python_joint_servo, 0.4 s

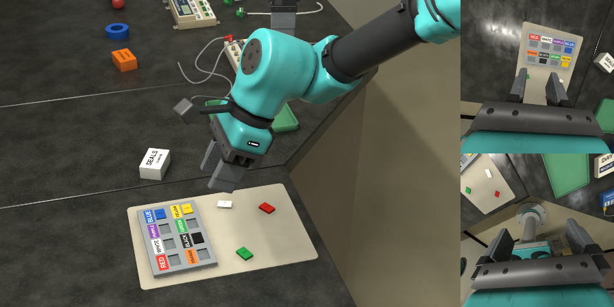R joints -16 23 95 -21 69 25, 595 -218 1134, 0 0 -100, 0 -100 0, 94. L joints -24 39 104 -61 40 87, 690 55 1011, 42 14 -90, 31 -95 0, 36. Camera 628 872 1622, 5 -82 -57, -100 -4 -2
right.servo_j([-0.284, 0.405, 1.656, -0.360, 1.205, 0.435])
right.gripper.move(0.094)
left.servo_j([-0.421, 0.688, 1.814, -1.071, 0.704, 1.523])
left.gripper.move(0.036)

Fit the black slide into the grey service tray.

finish()
